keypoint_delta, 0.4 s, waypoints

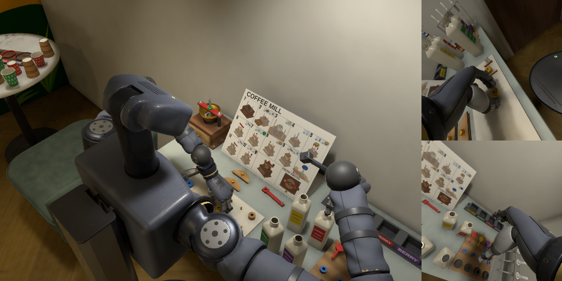R 344 799 590, 0 100 0, 70 0 71, 96, tips 15 -12 123, 21 106 124, 4 106 125, -13 107 122, -28 104 102. L 16 1114 788, 0 100 0, -70 0 71, 36, tips 15 -21 125, 24 -72 125, 6 -73 126, -10 -40 66, -21 -40 59. Base. Camera 1939, -1 70 72, 100 1 0

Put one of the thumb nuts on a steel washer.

R500499499 L500501500507500493493500508t500494500i500504500m500506500r500500500l500500499 B500500501
